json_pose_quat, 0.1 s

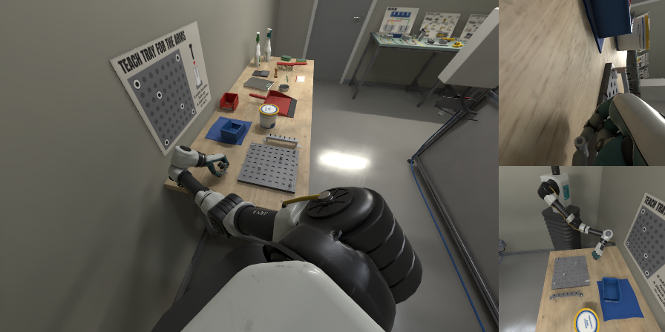R 477 -296 916, -57 -22 -79, 37 -93 0, 2, tips 18 34 106, 18 58 107, 7 44 65, -10 42 58, -22 41 53. Base. Head -43 50. Camera 50 -55 1542, 47 -43 -77, -68 -74 0
{"arm": {"position": [0.477, -0.296, 0.916], "rotation": [0.059, 0.930, 0.180, -0.316], "gripper": 0.002, "thumb": [0.018, 0.034, 0.106], "index": [0.018, 0.058, 0.107], "middle": [0.007, 0.044, 0.065], "ring": [-0.010, 0.042, 0.058], "little": [-0.022, 0.041, 0.053]}, "base": [0.000, 0.000, 0.000], "head": [-0.744, 0.875]}

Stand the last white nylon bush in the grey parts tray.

{"arm": {"position": [0.463, -0.305, 0.924], "rotation": [0.041, 0.957, 0.172, -0.228], "gripper": 0.001, "thumb": [0.018, 0.035, 0.106], "index": [0.018, 0.056, 0.106], "middle": [0.007, 0.044, 0.066], "ring": [-0.010, 0.042, 0.059], "little": [-0.021, 0.041, 0.053]}}
